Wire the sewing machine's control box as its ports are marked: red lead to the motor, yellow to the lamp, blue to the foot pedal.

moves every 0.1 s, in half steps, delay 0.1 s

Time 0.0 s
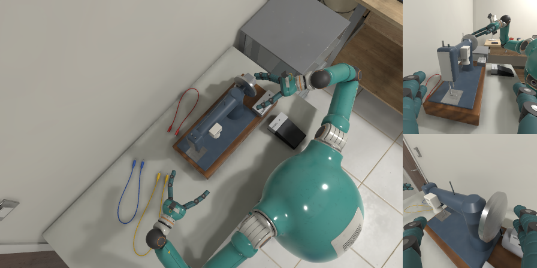C573 R541807387406534498503515599126t500425645i512574647m488574646e646835416 L470817295548516586586508450126t500575645i512426647m488426647e478858201

hold
R502494499 L500496500e497504508
R502482499e509478496 L502484499e493508523
R500468500e514460493 L502468499e491502533
R501456497501500502500e514448493 L502456499501500502500e489488534
R501446497e513438494 L500446500e487478533
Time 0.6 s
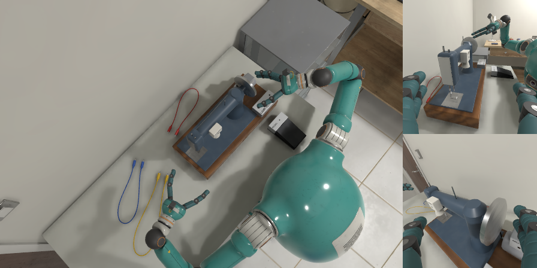C573 R542801386406534498503515599126t500425645i512574647m488574646e647830415 L471812295548516586586508450126t500575645i512426647m488426647e476858205

R500452500e510444493 L500452500e490474527
R500458500e510452493 L500458500e496472520
R502462499e510456493 L500460500e501470515
R502458499e510452493 L502458499501500502500e501468515
R500454500e509450491 L502456499e501466515
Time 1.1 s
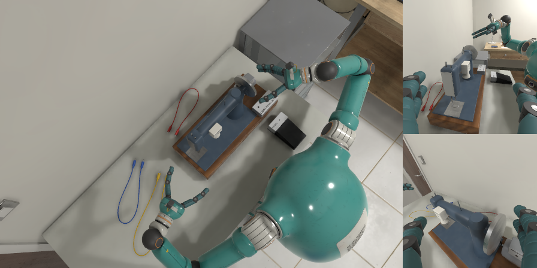C573 R542788386406533498503515599126t500425645i512574647m488574646e650815413 L471798295548516586586509450126t500575645i512426647m488426647e474851212

R500458500e511450490 L500458500e502466514
R500458500e513448490 L500458500e503464516
R498464501e515450489 L498464501e506466517
R499474503e516456486 L498472501499500498500e511470515
R497490504499500498500e515472489 L497490504e514484511
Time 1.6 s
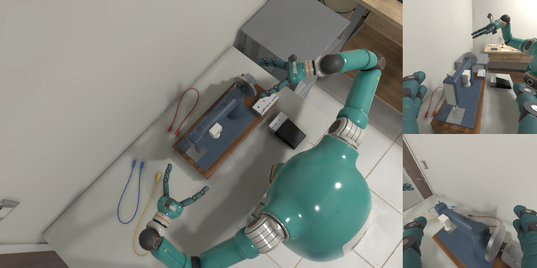C573 R542777386406533498503515599126t500425645i512574647m488574646e654801411 L471787294548515586586509450126t500575645i512426647m488426647e475841217

R497504504 L497504504497500499500e508498507
hold
R500500500
hold
hold
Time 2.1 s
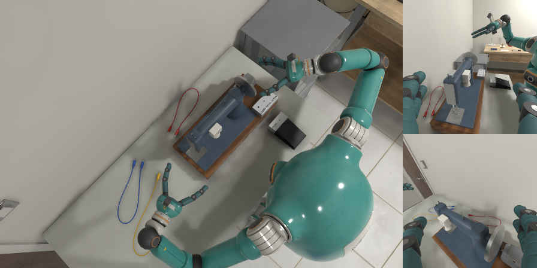C573 R541777387406534498503515599126t500425645i512574647m488574646e655798409 L470787295548516586586508450126t500575645i512426647m488426647e476839218

B500501497
B499506486
R499498498 B499513469
B499520454
B498524443
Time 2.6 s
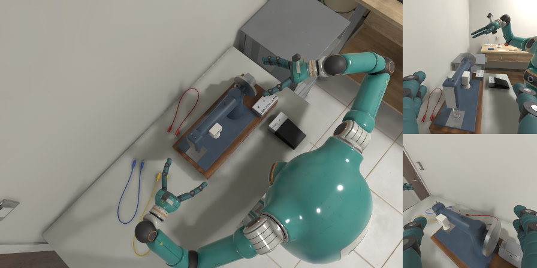C573 R546777387406534504509515598126t500425645i512574647m488574646e659798404 L470787300554516583583508445126t500575645i512426647m488426647e472839222

B498527436
B499528435
B499526437
B499523445
B499518458
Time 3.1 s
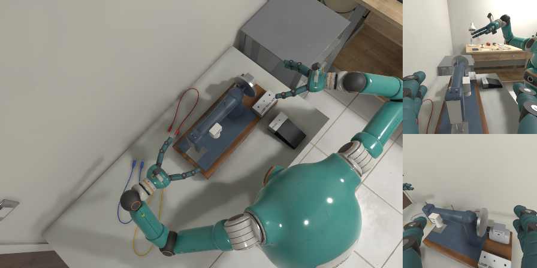C573 R562777383410534526533515593126t500425645i512574647m488574646e676798373 L466787317572516567567508426126t500575645i512426647m488426647e451839240

B499511473
B499504489
hold
hold
hold
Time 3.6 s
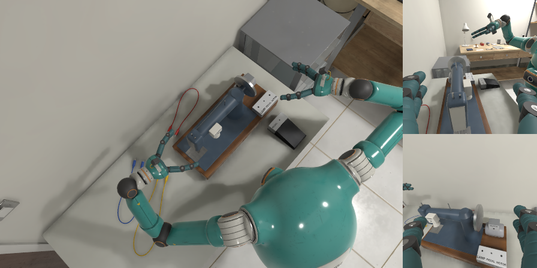C573 R566777381412534532539515591126t500425645i512574647m488574646e680798361 L467787322576516563562508422126t500575645i512426647m488426647e444839249

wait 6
L500500500
hold
hold
hold
hold
hold
L492524515489496505500t500496500i500504500m500504500
L481550531479494512500t500488500i500512500m500512500
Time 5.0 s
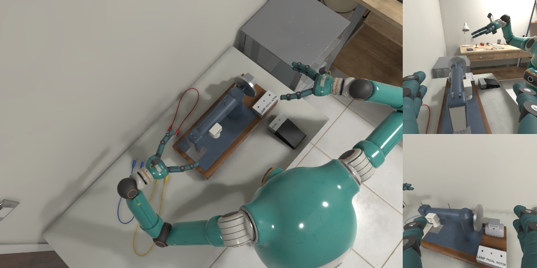C573 R566777381412534532539515591126t500425645i512574647m488574646e680798361 L467787322576516563562508422126t500575645i512426647m488426647e444839248

L476568538475492516500t500488500i500512500m500512500
L475578541472490520500t500490500i500511500m500511500
L472584544470490521500t500493500i500511500m500511500
L473584546472490520500t500495500i500511500m500511500
L474580548473490522500t500495500i500511500m500511500
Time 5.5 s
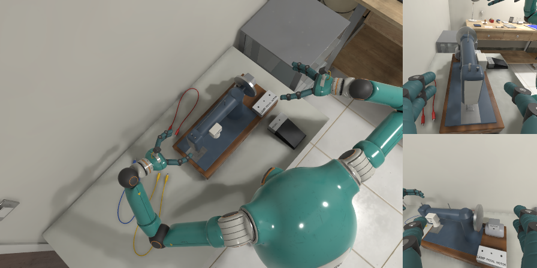C573 R566777381412534532539515591126t500425645i512574647m488574646e680797361 L460807332567542561568499426101t500560646i512442647m488442647e442834247

L474574548473490522500t500494499i500511498m500511498
L474570548473490522500t500492500i500511494m500511494
L474568548473488522500t500492499i500512488m500512488
L475562549473488522500t500491498i500512486m500512486
L476558549473490522500t500491495i500511490m500511490
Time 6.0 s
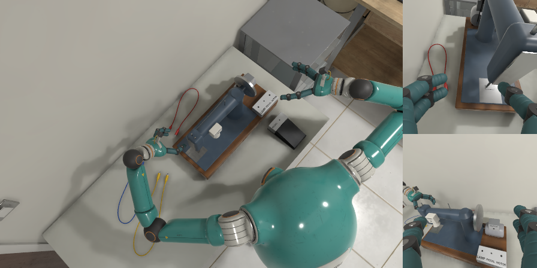C573 R566777381412534532539515591126t500425645i512574647m488574646e680797361 L452828345551569551575494434072t500550646i512461641m488461641e438828254

L477556550473490522500t500491492i500511495m500511495
L480554551473490523500t500490488i500510498m500510498
L481552553473490523500t500489488i500506499m500506499
L480550551474490521500t500491493i500504500m500504500
L481550549474490521500t500493497
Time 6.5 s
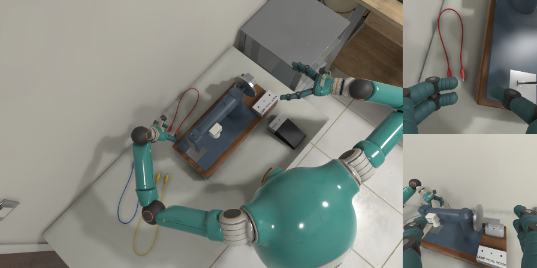C573 R566777381412534532539515591126t500425645i512574647m488574646e680797361 L445844359530589534582493443040t500534633i512477631m488477631e437821271

L485550547473488523500t500494499i500501500m500501500
L485548544473488523500t500495500
L487546539475490523500t500496500
L489548534475490523500t500497500
L492548526476490520500
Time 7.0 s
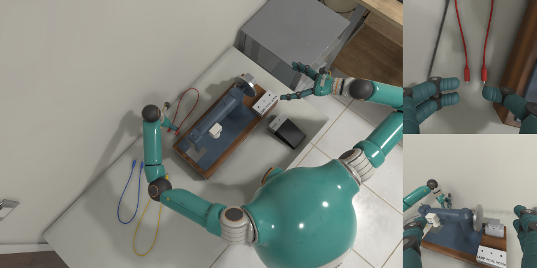C573 R566777381412534532539515591126t500425645i512574647m488574646e680797361 L440858370509599511588497453029t500524629i512479631m488479631e444817292

L496530515485494511500
hold
hold
hold
L506518495503498501500t500498500i500502500m500502500e499520489
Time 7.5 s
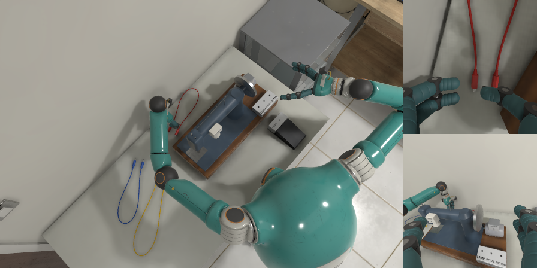C573 R566777381412534532539515591126t500425645i512574647m488574646e680797361 L438865374500600500591500458027t500523629i512479631m488479631e449816301

L513536490t500498499i500502499m500502499
L512542492t500498500i500502500m500502500
L504536498t500498499i500502499m500502499
L502532499t500499501i500500501m500500501
L499524498t500498499i500502499m500502499
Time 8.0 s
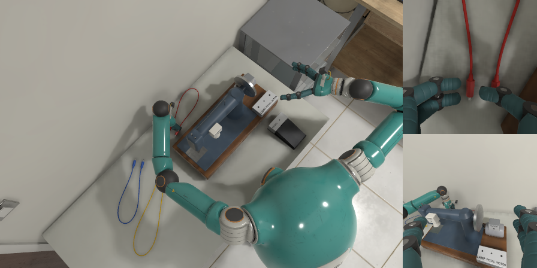C573 R566777381412534532539515591126t500425645i512574647m488574646e680798361 L440873372500600501591501458023t500520629i512481630m488481630e449821298

L495512503t500500501i500500501m500500501
L491512504500498500500t500501501
L487514506
L489518505t500497501i500504500m500504500
Lt500500501i500505500m500505500
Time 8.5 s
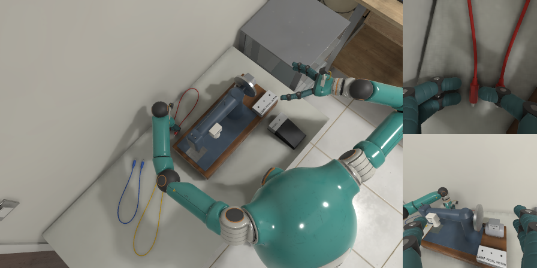C573 R566777381412534532539515591126t500425645i512574647m488574646e680798361 L438876373500600501591500459022t500520629i512481631m488481631e450822299

Li500505500m500505500
Li500505500m500505500
Li500505500m500505500
Li500505500m500505500
Li500505500m500505500
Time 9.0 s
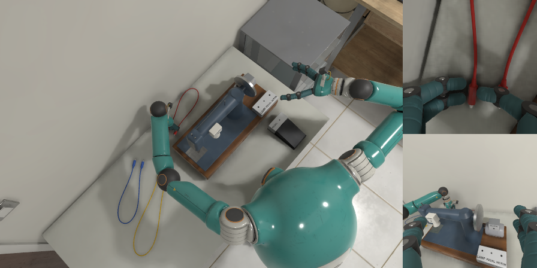C573 R566777381412534532539515591126t500425645i512574647m488574646e680798361 L438876373501600501591499459013t500518628i512488631m488488631e450821300

Li500505500m500505500
Lt500499501i500501499m500501499
Lt500495499i500502498m500502498
L499510498
L499500498t500496500i500502499m500504498
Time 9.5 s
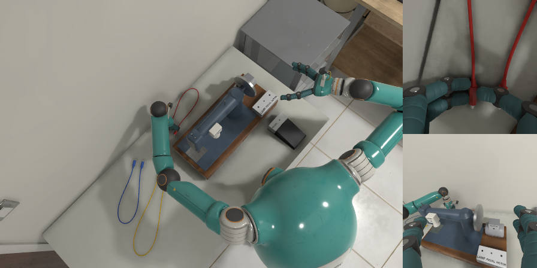C573 R566777381412534532539515591126t500425645i512574647m488574646e680798361 L438876373501600501591500459007t500516628i512493630m488492631e450822300

L501484497501502502500i500503499
L504454494504510500500t500495498m500505498
L507430490507520501500t500494497i500504498m500506497
L513424481512526503500e472486464
L518428472517528508500t500493496i500505497m500507497
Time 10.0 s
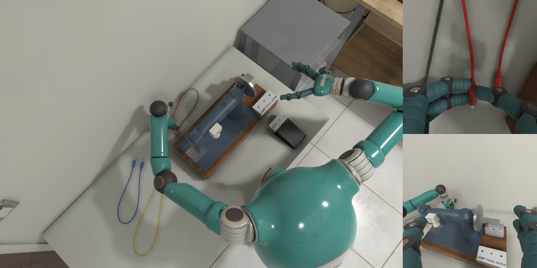C573 R566777381412534532539515591126t500425645i512574647m488574646e680797361 L438867372500600503588502452006t500516629i512494630m488492631e447819297

L516430464519528513500
L514428460520526515500t500492496
L508422461519522517500t500491495i500506497m500508496
L500416462520520519500
L487410468520518519500t500490494e477466451
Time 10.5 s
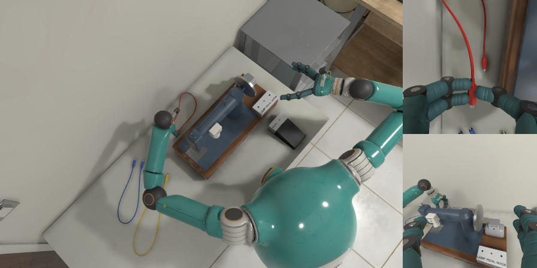C573 R566777381412534532539515591126t500425645i512574647m488574646e680798361 L442846363490597523572523434006t500515630i512494630m488492631e438814280

L478404477518516520500e482462462
L473402484516514521500e486456469
L468402488516512521500e490456474
L467400491516510519500
L468402493516508519500
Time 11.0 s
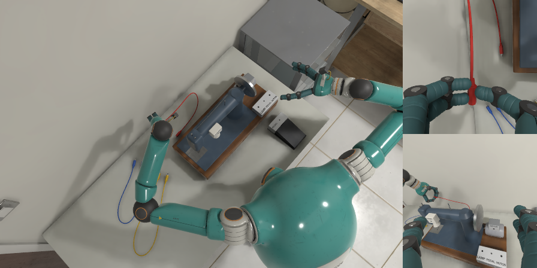C573 R566777381412534532539515591126t500425645i512574647m488574646e680797361 L436819357475587542554548431006t500515630i512494631m488492631e433803269

L470402492516506519500
L472402493517506518500
L472400493517506518500
L476400491517506518500e499470489
L481398491520506519500e500474491
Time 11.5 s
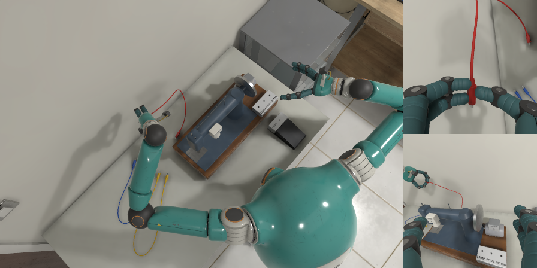C573 R566777381412534532539515591126t500425645i512574647m488574646e680798361 L428791355464574556539567437006t500515630i512494631m488492631e432791264

L484400490522504518500
R500500500 L490398487524504518500
L495400485526504517500
L499402483528504518500
L503404483530502517500e501486484
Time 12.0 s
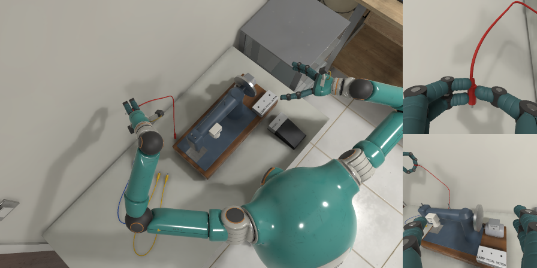C573 R566777381412534532539515591126t500425645i512574647m488574646e680798361 L424762352455553572523584451006t500515630i512494631m488492631e432783260

L506408484534502515500e500496487
L507418486533502513500e499500485
L506428489531500510500e500500496
L506436493527500505500t500489493m500508497
L504462498516500501500
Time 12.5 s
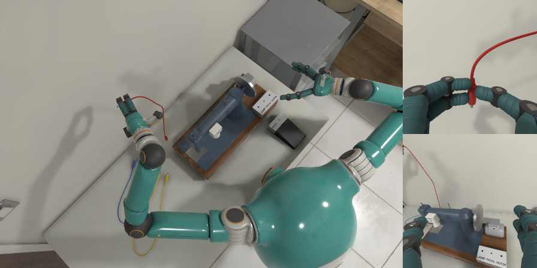C573 R566777381412534532539515591126t500425645i512574647m488574646e680798361 L425737348451523584509597478005t500515630i512494630m488492631e432781257

hold
hold
hold
hold
hold
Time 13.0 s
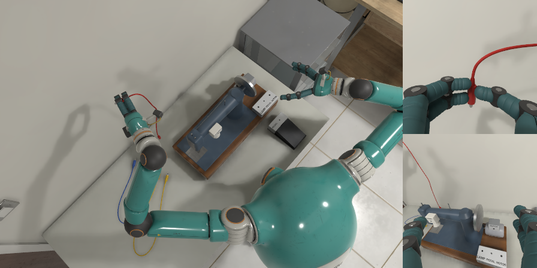C573 R566777381412534532539515591126t500425645i512574647m488574646e680797361 L426732348451517585509599485005t500515630i512494631m488492632e432781257

hold
hold
hold
hold
hold
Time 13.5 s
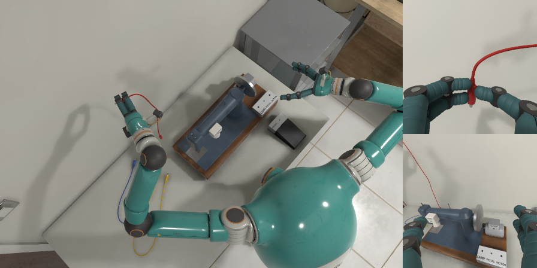C573 R566777381412534532539515591126t500425645i512574647m488574646e680797361 L426732348451517585509599485005t500515630i512494631m488492632e432781257

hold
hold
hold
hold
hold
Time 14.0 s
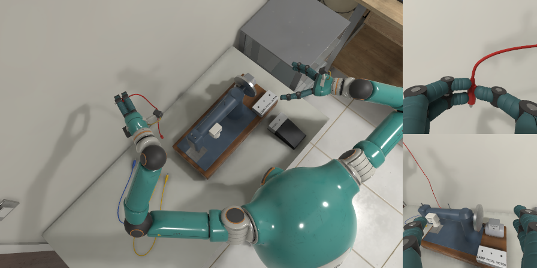C573 R566777381412534532539515591126t500425645i512574647m488574646e680797361 L426732348451517585509599485005t500515630i512494631m488492632e432781257

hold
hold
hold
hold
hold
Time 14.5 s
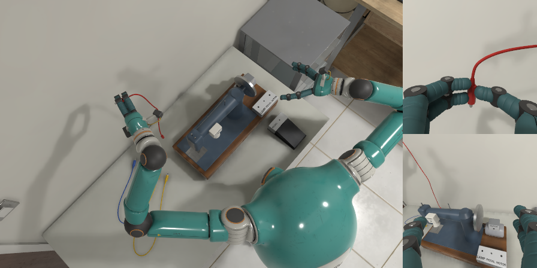C573 R566777381412534532539515591126t500425645i512574647m488574646e680797361 L426732348451517585509599485005t500515630i512494631m488492632e432781257

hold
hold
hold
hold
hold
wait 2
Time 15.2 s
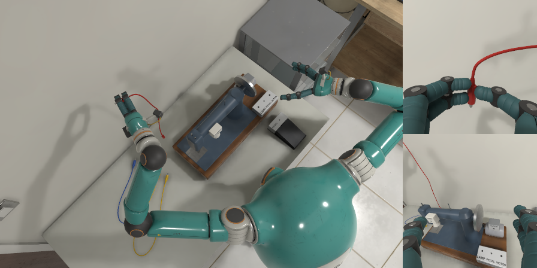C573 R566777381412534532539515591126t500425645i512574647m488574646e680797361 L426732348451517585509599485005t500515630i512494631m488492632e432781257

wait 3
B500499501
B498495505
B495489511
B492482517
B490475522
B489471526
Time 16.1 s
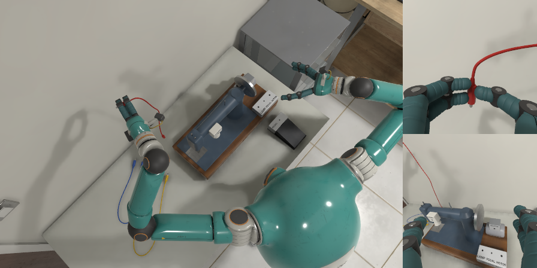C573 R567777381411534529536515592126t500425645i512574647m488574646e682797364 L427733344448517584509599486005t500515630i512494631m488492632e438781253

B488468529
B487467531
B487467531
B488469529
B489473526
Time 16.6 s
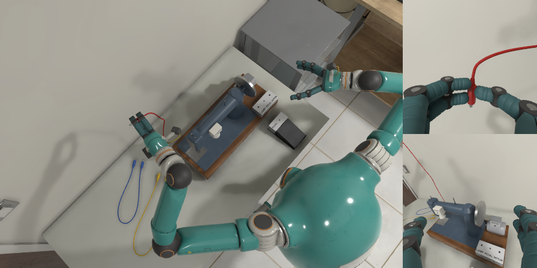C573 R573777382408534519525515596126t500425645i512574647m488574646e690797378 L439732329439517578511599487005t500515630i512494631m488492632e459781240

B491477522
B493483516
B496490509
B498496504
B498495506
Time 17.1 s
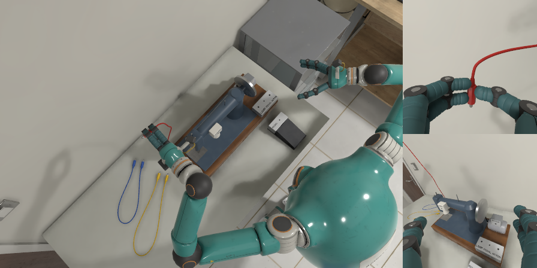C573 R578777383407534512518515597126t500425645i512574647m488574646e693797388 L448732320434517573511599487005t500515630i512494631m488492632e473781233

B495489512
B492482519
B490475525
B488470531
B487468534
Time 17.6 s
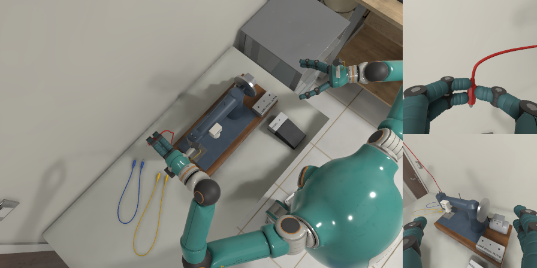C573 R579777383406534507513515598126t500425645i512574647m488574646e694797395 L452732313430517569512599488005t500515630i512494631m488492632e483781228

B487468534
B487469532
B489473528
B491478524
B493484518
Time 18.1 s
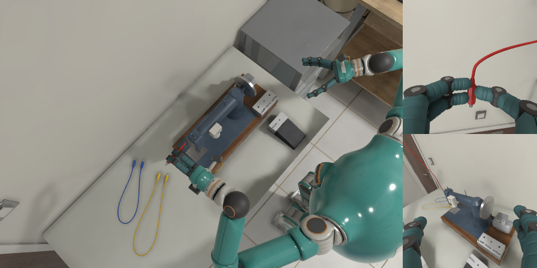C573 R583777385406534495501515599126t500425645i512574647m488574646e696797410 L467732300422517560514599490005t500515630i512494631m488492632e507781218

B496491510
Lt500489492i500506497m500509495 B498496504
B498494507
B495487516
B492479524
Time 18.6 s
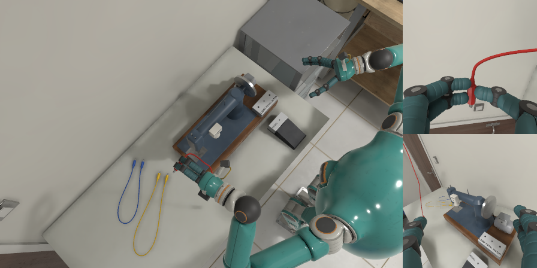C573 R584777385407534491496515599126t500425645i512574647m488574646e696798415 L471733295419517556514598491005t500515629i512493631m488492632e516781216

B489472531
B488469535
B488468536
B488469535
B489472532
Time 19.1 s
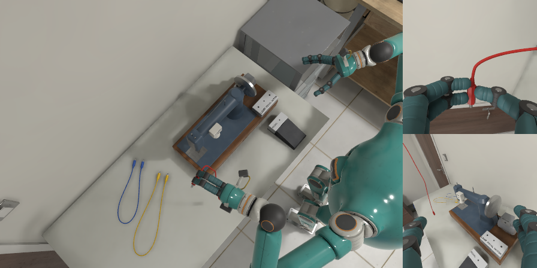C573 R586777386408534480485515598126t500425645i512574647m488574646e694797430 L485732284413517547515599492005t500515629i512493631m488491632e538781210

B491477526
B494484519
B497492510
hold
hold
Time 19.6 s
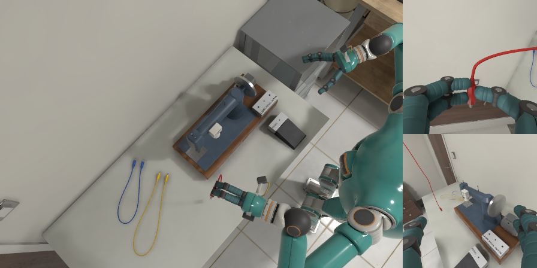C573 R588777388410534472476515596126t500425645i512574647m488574646e691798440 L496732277409517539516599493005t500515629i512493631m488491632e556781208

hold
hold
hold
hold
hold
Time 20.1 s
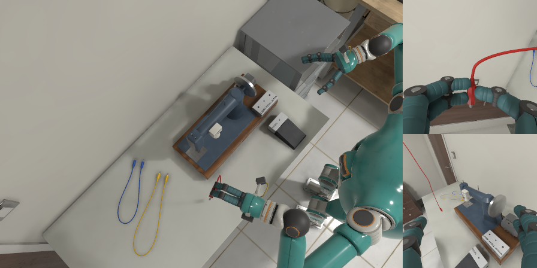C573 R587777387410534472476515596126t500425645i512574647m488574646e691798440 L495732276409517539516599493005t500515629i512493631m488491632e555781208

hold
hold
hold
hold
hold
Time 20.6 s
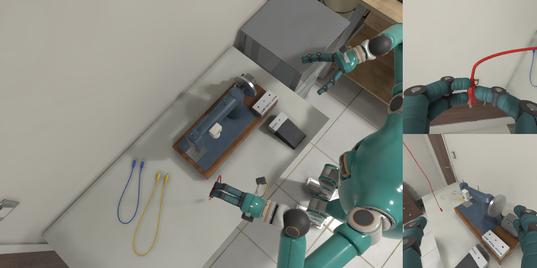C573 R587777387410534472476515596126t500425645i512574647m488574646e691798440 L495732276409517539516599494005t500515629i512493631m488491632e555781208

hold
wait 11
Rt500504500i500496500m500495500 L510500511499504498500
Rt500512500i500488500m500488500 L521500521498510496500
Rt500512500m500488500 L530500530496512497500
Rt500510500i500489500m500489500 L537502540496512497500
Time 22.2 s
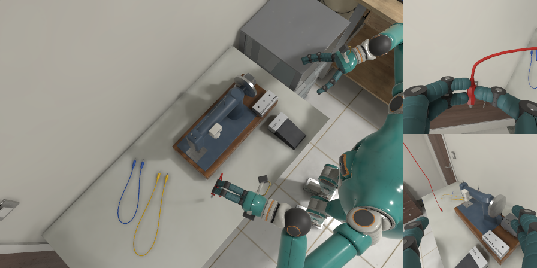C573 R587777387410534472476515596121t500430646i512568647m488568647e691797440 L497733279411519542517598492005t500515629i512493631m488491632e555781208

Rt500507500i500489500m500489500 L543506548497510495500
Rt500505500i500489500m500489500 L545508554497510495500
Rt500505500i500489500m500489500 L547508558498512496500e478494539
Rt500506500i500489499m500489498 L549512561498512496500
Rt500508499i500489494m500488493 L548514564496512495500
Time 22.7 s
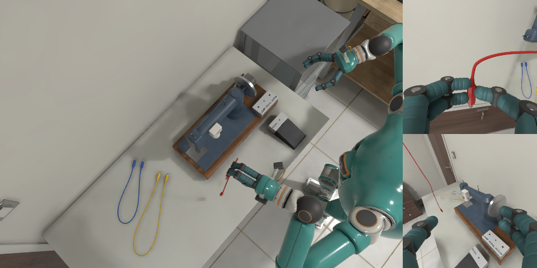C573 R587777387410534472476515596091t500443646i512551647m488551647e691797440 L509734292417523550519597488005t500515629i512493631m488491632e551778215

Rt500508500i500488489m500488488 L548516566496512495500
Rt500509498i500488485m500488486 L550516565498512496500
Rt500509494i500489489m500489490 L550518565498512496500
Rt500509491i500490494m500489495 L549518561497510495500e480496556
R500502500502498499500t500510489i500491499m500491499 L548518559497510495500
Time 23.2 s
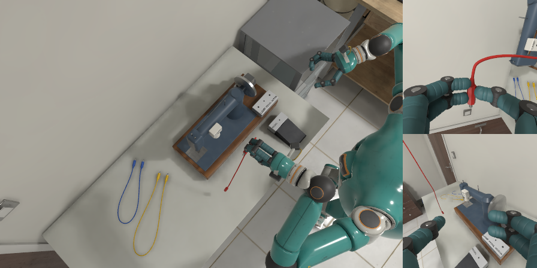C573 R587777387410534472476515596058t500456644i512531632m488531632e691797440 L523739311423527558521596483005t500515629i512493631m488491632e546775228

R494514496507488501500t500512489i500495500m500495500 L543520553496512497500
R487528491513476500500t500510493i500496500m500497500 L538520544496512497500
R474554483512474492500t500507496 L528526531497508493500
R462574476508476483500t500505499 L517530518496504491500
R456584468504478476500t500505500e443496507 L502538504496502491500
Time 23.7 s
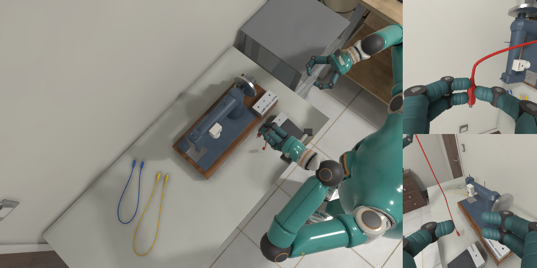C573 R585784385416539463463509593033t500472630i512522631m488522631e688800440 L534745324430532564524595478005t500515629i512493631m488491632e542774240

R454586462504480471500t500506499i500499499m500499499e419512507 L487542491495500489500
R451586457507482468500t500508498i500496498m500496498e400522503 L474546477495500489500
R451584452509482467500t500500499i500498500m500499500 L466552465496502491500
R452578450512482468500t500502499i500496499m500496499 L457556456496502491500
R453574447514484469500t500498501i500502501m500502501 L453560451493500490500
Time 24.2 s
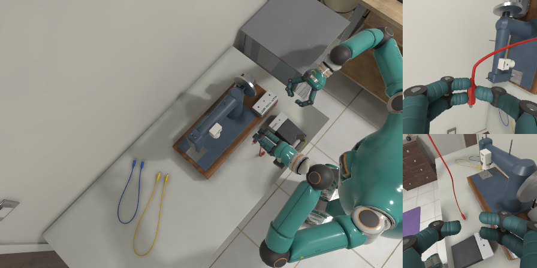C573 R572808374438561451449516585023t500480628i512520630m488520629e665803441 L530757321434542563532591474005t500515629i512493631m488491632e543781233

R451572443516484473500m500502501 L448560445494500492500e525548431
R452570441518482472500 L446562441496500491500
R454566440520482473500t500499501 L442564439495500489500
R454562440522482476500 L442562437494500492500
R455562437523482478500 L442562439494500492500e533542449
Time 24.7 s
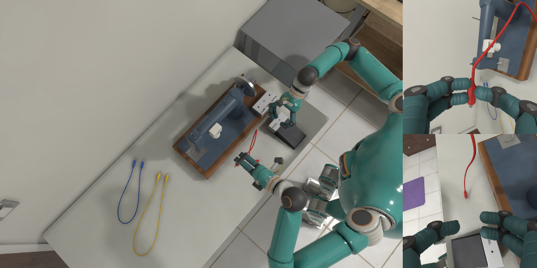C573 R560828358466582454440518578026t500478629i512521630m488521631e633806430 L515775305439551561540586469005t500515629i512493631m488491632e551794213

R458560438526482479500 L446560441495500489500e529542462
R461558441528482480500 L448556445495500489500
R464552446530484484500 L451550448494500492500
R471550452531486486500 L456548454494500492500
R474546459532488487500 L462538461496500491500
